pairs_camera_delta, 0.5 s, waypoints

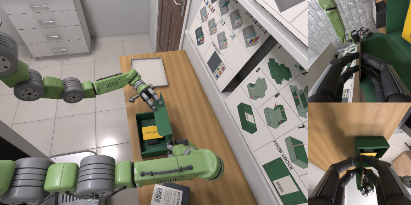R 83 186 750, -27 4 96, -95 14 -27, 0, tips 18 -5 146, 18 8 146, -18 6 146, -18 -6 145. L 18 19 824, 54 61 -58, 29 52 81, 0, tips 18 7 146, 18 -6 146, -18 -6 146, -18 6 146. Base. Camera 862, 4 -59 -81

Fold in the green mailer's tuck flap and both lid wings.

R: position x=+0 y=+0 z=-1 rotation rx=+0.0 ry=-0.2 rz=+0.2 thumb thumb_x=+0 thumb_y=+26 thumb_z=-17 index index_x=+0 index_y=-36 index_z=-26 middle middle_x=+0 middle_y=-35 middle_z=-25 ring ring_x=+0 ring_y=+33 ring_z=-23 | L: position x=+5 y=-17 z=-22 rotation rx=-9.0 ry=-41.4 rz=+29.7 thumb thumb_x=+0 thumb_y=-25 thumb_z=-15 index index_x=+0 index_y=+37 index_z=-26 middle middle_x=+0 middle_y=+35 middle_z=-24 ring ring_x=+0 ring_y=-35 ring_z=-25 | base forward=+0 left=+0 turn_left=+0.0
